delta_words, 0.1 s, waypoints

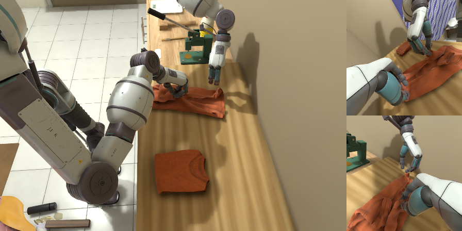R 6 841 767, -2 99 10, 99 1 12, 0, tips 21 56 150, 32 69 155, 6 64 151. L 184 832 845, 1 100 -9, 16 9 98, 14, tips 21 -41 153, 30 -76 154, 6 -76 154. Base. Camera 922, 0 80 60, 100 0 0

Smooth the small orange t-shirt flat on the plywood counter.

R near 1 open 1t504521491i497479491m501497499 L left 1 open 1t500500500i500499500m500500500 B500500500
